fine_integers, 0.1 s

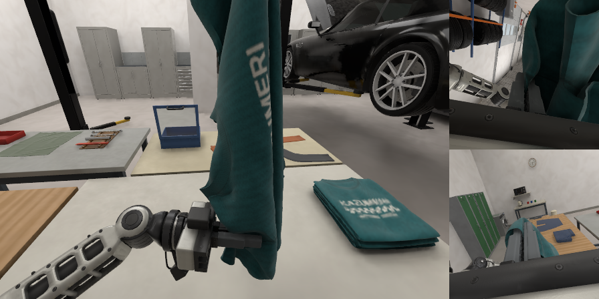R 470 -71 1546, -12 99 10, 99 13 -3, 3. L 376 -69 1096, -15 -99 -2, 99 -15 0, 3. Base. Head -3 26. Camera 132 -5 1386, 90 -5 -44, -5 -100 0
46994,-7136,154585,-10605,-11632,-11359,283,37565,-6938,109567,13373,11525,-13096,328,0,0,0,-530,4531

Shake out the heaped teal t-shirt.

46828,-8428,153685,-10587,-11631,-11346,76,37638,-2843,112195,14012,12304,-12138,0,-9,4,-1,-512,4507
